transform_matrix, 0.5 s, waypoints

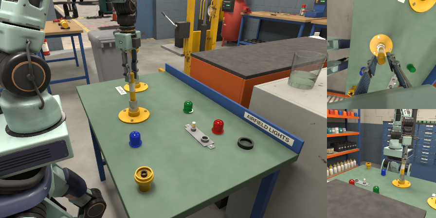R 397 238 1005, 1 0 -100, 85 52 1, 36. Base. Camera 108 -612 1335, 41 77 -49, 88 -47 0
matrix: -0.521 0.854 0.009 0.397 0.854 0.521 0.004 0.238 -0.001 0.010 -1.000 1.005; gripper: 0.036
base: 0.000 0.000 0.000

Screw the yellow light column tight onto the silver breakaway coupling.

matrix: -0.997 -0.080 0.003 0.397 -0.080 0.997 0.007 0.238 -0.004 0.007 -1.000 1.005
